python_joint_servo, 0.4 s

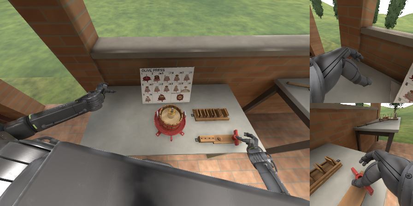R joints -21 42 2 83 -6 -16 117, 428 -499 95, 64 30 -71, 43 -90 0, 52, tips 12 7 105, 20 72 105, 5 72 105, -8 34 55, -18 33 50. L joints -6 72 -23 121 -5 -55 146, 496 381 282, 69 -29 -66, -44 -90 -7, 63, tips 13 -2 104, 20 -76 105, 6 -77 105, -8 -34 56, -18 -33 50. Torso joints 876. Base. Camera 121 14 774, 54 11 -83, 20 -98 0
right.servo_j([-0.371, 0.736, 0.034, 1.445, -0.098, -0.275, 2.037])
right.gripper.move(0.052)
right.move_thumb(0.012, 0.007, 0.105)
right.move_index(0.020, 0.072, 0.105)
right.move_middle(0.005, 0.072, 0.105)
right.move_ring(-0.008, 0.034, 0.055)
right.move_little(-0.018, 0.033, 0.050)
left.servo_j([-0.103, 1.251, -0.398, 2.104, -0.094, -0.967, 2.549])
left.gripper.move(0.063)
left.move_thumb(0.013, -0.002, 0.104)
left.move_index(0.020, -0.076, 0.105)
left.move_middle(0.006, -0.077, 0.105)
left.move_ring(-0.008, -0.034, 0.056)
left.move_little(-0.018, -0.033, 0.050)
torso.move(0.876)
base.move(0.000, 0.000, 0.000)

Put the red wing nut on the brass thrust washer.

right.servo_j([-0.291, 0.655, 0.020, 1.291, -0.150, -0.179, 1.999])
right.move_little(-0.017, 0.033, 0.049)
left.gripper.move(0.062)
left.move_middle(0.005, -0.077, 0.105)
left.move_ring(-0.008, -0.034, 0.055)
